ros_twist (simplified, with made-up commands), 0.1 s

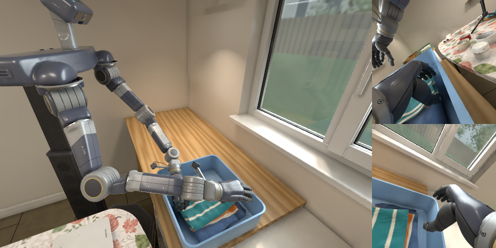R 664 -339 978, 35 24 -91, 92 8 37, 77, tips 15 1 124, 21 92 125, 4 93 125, -13 92 121, -28 94 107. L 436 -260 848, 0 -46 -89, -26 86 -44, 56, tips 15 -12 124, 21 -82 125, 4 -82 125, -13 -83 122, -27 -85 109. Base. Camera 439 -789 1542, 7 88 -46, 100 -8 0

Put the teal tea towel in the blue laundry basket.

right_twist: {linear: {x: 0.000, y: 0.000, z: 0.000}, angular: {x: 0.00, y: 0.00, z: 0.00}}
right_gripper: {position: 0.076}
right_thumb: {thumb_x: 0.000, thumb_y: 0.000, thumb_z: 0.000}
right_index: {index_x: 0.000, index_y: 0.000, index_z: 0.000}
right_middle: {middle_x: 0.000, middle_y: 0.000, middle_z: 0.000}
right_ring: {ring_x: 0.000, ring_y: 0.000, ring_z: 0.000}
right_little: {little_x: 0.000, little_y: 0.000, little_z: 0.000}
left_twist: {linear: {x: -0.004, y: 0.005, z: 0.000}, angular: {x: 0.00, y: 0.00, z: 0.00}}
left_gripper: {position: 0.048}
left_thumb: {thumb_x: 0.000, thumb_y: -0.025, thumb_z: 0.000}
left_index: {index_x: 0.000, index_y: 0.026, index_z: 0.000}
left_middle: {middle_x: 0.000, middle_y: 0.025, middle_z: 0.000}
left_ring: {ring_x: 0.000, ring_y: 0.024, ring_z: 0.000}
left_little: {little_x: 0.000, little_y: 0.030, little_z: 0.000}
cmd_vel: {linear: {x: 0.000, y: 0.000}, angular: {z: 0.00}}
